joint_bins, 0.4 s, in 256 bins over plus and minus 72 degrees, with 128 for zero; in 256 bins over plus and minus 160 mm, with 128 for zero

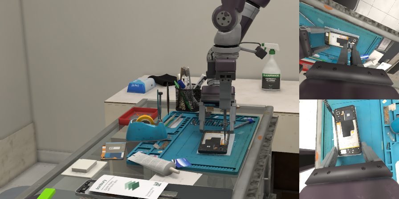R joints -20 31 78 42 65 40 47, 401 77 26, -8 59 -80, 99 14 0, 74. L joints -2 16 33 115 1 15 11, 358 177 130, 1 -1 -100, -18 98 -1, 14. Torso joints 900. Base. Camera 121 1414 486, 33 -91 -26, -94 -33 -3

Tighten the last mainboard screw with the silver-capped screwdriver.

128 128 128 128 128 128 128 184 128 127 129 128 128 127 43 0 128 128 128 128
